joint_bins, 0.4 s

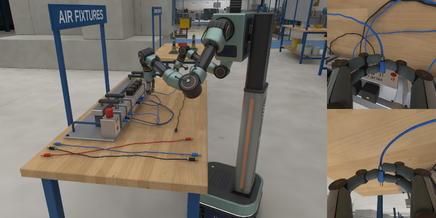R joints 10 -3 108 -2 -96 -97, 540 -215 82, 39 1 -92, -10 100 -3, 5, tips 0 -13 129, 12 8 131, -12 10 131. L joints 5 42 117 61 -102 -47, 429 314 130, 10 -29 -95, -31 90 -30, 5, tips 0 13 131, 12 -8 131, -12 -10 131. Torso joints 741. Base. Camera -316 1541 584, 44 -82 -37, -88 -47 -1

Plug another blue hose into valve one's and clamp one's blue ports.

127 124 131 123 127 126 0 128 128 128 128 128 128 128 128 128 125 134 128 133 134 128 0 128 128 128 128 128 128 128 128 128 128 129 126 128
